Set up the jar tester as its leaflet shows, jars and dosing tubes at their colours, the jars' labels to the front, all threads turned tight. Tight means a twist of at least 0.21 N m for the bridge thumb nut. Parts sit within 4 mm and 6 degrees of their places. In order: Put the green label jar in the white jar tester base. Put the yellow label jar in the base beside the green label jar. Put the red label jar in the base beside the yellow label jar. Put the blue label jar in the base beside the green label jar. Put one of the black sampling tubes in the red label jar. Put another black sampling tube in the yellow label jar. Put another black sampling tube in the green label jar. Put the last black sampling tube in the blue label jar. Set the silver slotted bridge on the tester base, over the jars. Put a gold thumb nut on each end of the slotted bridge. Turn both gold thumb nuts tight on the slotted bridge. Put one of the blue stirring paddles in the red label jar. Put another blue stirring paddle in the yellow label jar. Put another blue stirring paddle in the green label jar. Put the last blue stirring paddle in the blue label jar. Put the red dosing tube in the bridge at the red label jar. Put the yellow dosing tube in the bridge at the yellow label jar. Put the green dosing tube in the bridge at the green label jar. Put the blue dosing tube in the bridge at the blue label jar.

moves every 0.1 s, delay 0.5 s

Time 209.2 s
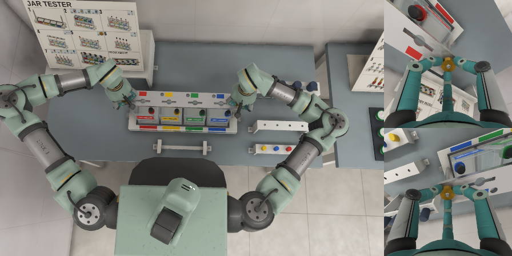C576 R548761341500600501432500573025t500479647i516510646m481510647e607709304 L434761345500600500466500406025t500521647i517489646m483489646e376682311

R500498499500429500500i501500501e498482502 L499499499501432500500
R500498499500429500500 L500499499500431499500
R500499498500429500500m500500499 L500499499500431500500i501500500
R500499499500429500500 L500499499500432500500
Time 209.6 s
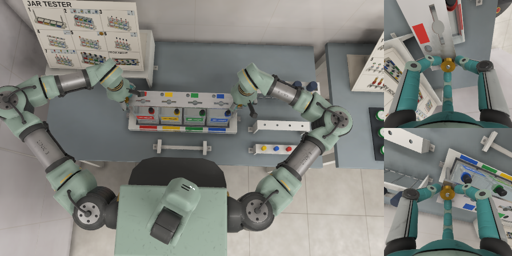C576 R548762341500600500400500498034t500474647i520513646m478513647e608703304 L434761345500600500545500411033t500525647i520488646m480487646e375686311

R500499499500430500500 L500499499500432500500
R500498499500430500500 L500499499501432500500e500511501
R500498498500430500500 L500499498500431500500
R500498499500429500500 L500499498500432500500
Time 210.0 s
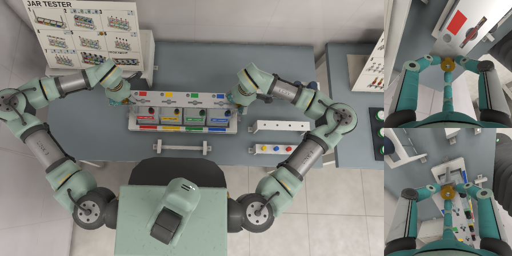C576 R548761342500600500431500428036t500474647i522513647m477513647e608698304 L434761345500600500594500465035t500526647i522487646m478487646e374689310

R500499499500429500500 L500499499500432500500
R500499499500429500500 L500499499500432500500
R500499499500429501500 L500499499500432500500
R500499499500429501500 L500499499500432500500
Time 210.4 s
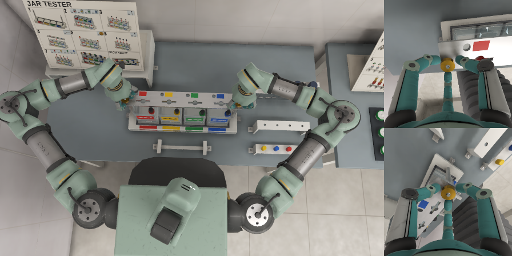C576 R548761341500600500523500403036t500474647i522513647m478513646e607692304 L434761345500600500582500558035t500526647i522487646m478487646e373695310

R500499499500429500500 L500499499500432500500
R500498499501433500500 L500499499500435500500
R500498498500454500500 L500499498500455500500
R500498499500478500500
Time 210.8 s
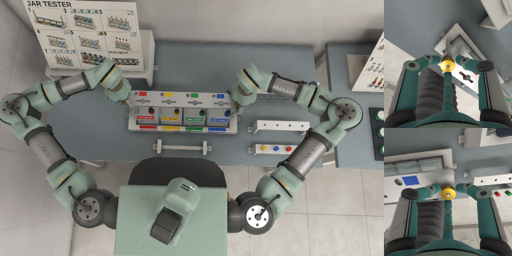C576 R548762341500600500590500457036t500474647i522513647m478513646e606688305 L434761345500600500509500600035t500526647i522487646m478487646e373700310

R500499499
hold
L501498499500500500500
hold
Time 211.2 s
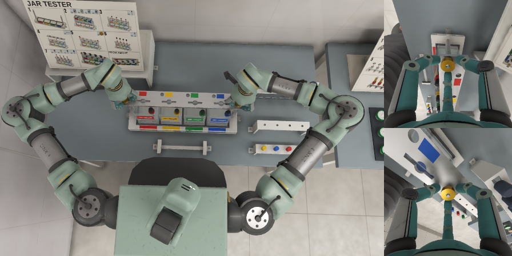C576 R548762341500600500594500533036t500474647i522513647m478513646e605685305 L434761345500600500439500580035t500526647i522487646m478487646e373704310

hold
R500499499500501500500t500505500i496497500m503498500 L500499499500501500500t500495499i497502500m503502500
R500499499500502500500t500506500i495497500m504498500 L500499499500502500500t500494499i496502500
R500499499500505500500t500506500i495497500m504498500 L500499499500505500500m503502500
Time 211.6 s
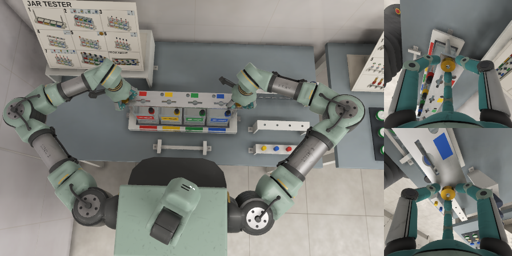C576 R548761341500600500586500550036t500474647i522513647m478513646e605684305 L434761345500600500426500567035t500526647i522487646m478487646e373705310

R500499498500507500500t500506500i495497500m504498500 L500499499500508500500t500501500i496502500m504502500
R500499498500513500500t500500499i495497499m504497500 L500500499500513500500t500501500i496502500
R500500499500520500500t500506497i493496496m506496497 L500500499500520500500i496503500m504502500
R500500499500538500500t500515492i481489488m517489490 L500500499501536500500t500494498i494504497m505503497
R500500499500554500500t500520490i475487484m523486485e500507501 L500499499501553500500t500484493i482511489m518510490
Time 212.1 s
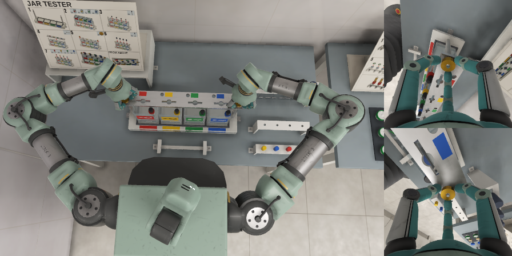C576 R548762342500600500587500549028t500478647i519511647m480512646e605684305 L434761345500600500426500568029t500522647i520489646m480489646e373705310

R500499498500566500500i475489485m521486486 L499499499501564500500t500476488i472517480m528515481
R500499498500569500500t500521489i473488483m524484484 L499499499500567500500t500476486i470519477m531516478
R500499498500570500500t500523488i470487480m526482481 L500498499500568500500t500477487m531514478
R500499498500570500500t500525486i467486477m528481479 L500498499500568500500i472521478
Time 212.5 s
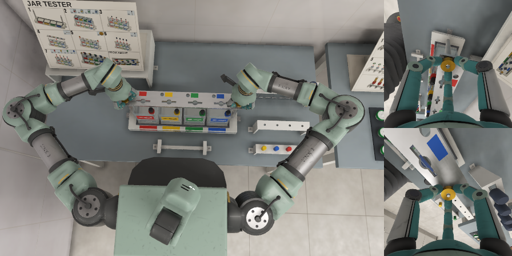C576 R548762341500600500595500531024t500480646i518509647m482511647e605685305 L434762345500600500441500581027t500523647i518489647m482491647e373703310

R499499498500570500500 L500498499501568500500
R499499497500570499500m528480478 L500498499501568500500m532512479
R499498497500570499500i467487477 L500498499501568500500
R499499497500570500500 L500498499500568500500
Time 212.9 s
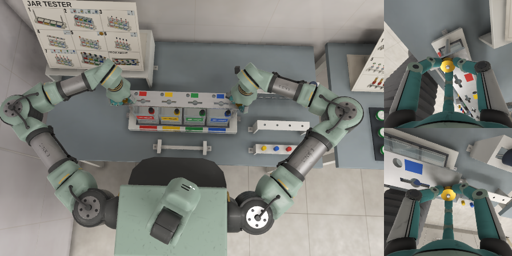C576 R548762342500600500593500463022t500482646i517507646m484511646e606688304 L434762345500600500504500600022t500518645i515488646m483493645e373700310

R498499498500570500500 L500498500500567500500
R498498498500569500500 L500498500500567500500
R498498498500569500500i466488477m528479479 L500498500500568500500e504486502
R498498498500570500500 L500498500500568500500i472522478m532512478
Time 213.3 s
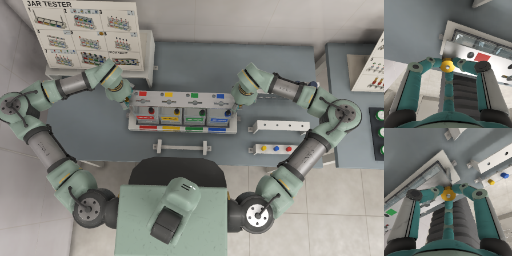C576 R548762342500600500520500402021t500482646i517507646m484511645e607694304 L434762345500600500585500553021t500518645i515488646m483493645e373694310

R498498499500570501500e499512501 L500498500500568500500
R497498499500566501500 L501498500500564499500
R498498499500545500500 L501498500500545499500m533511478
R498498499500522500500i465491477m527478478
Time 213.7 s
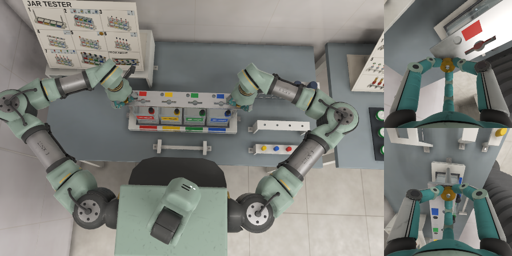C576 R549762342500600500437501422021t500482646i517507646m484511645e608699304 L434762345500600500596500472021t500518645i515488646m483493645e374689310

Ri464494477m525475478
hold
Ri463496477m524474478
R498498500500501500500 L501498499501501500500i473522478m533510478
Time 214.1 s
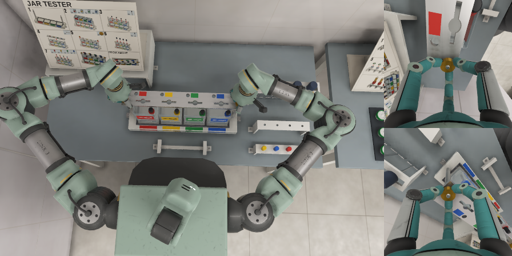C576 R549762341500600500400500495021t500482646i517505646m485512645e608703304 L434762345500600500545500410021t500518645i515488646m483493645e375686310

R498498500500508500500t501524486i463496477m524473477 L501498499501508500500
R498498500500515500500 L501498499500515500500
R498498500500521500500t501524486i463497477m524472477 L501498500500520500500
R498498500501521500500 L501498500500520500500m534509478
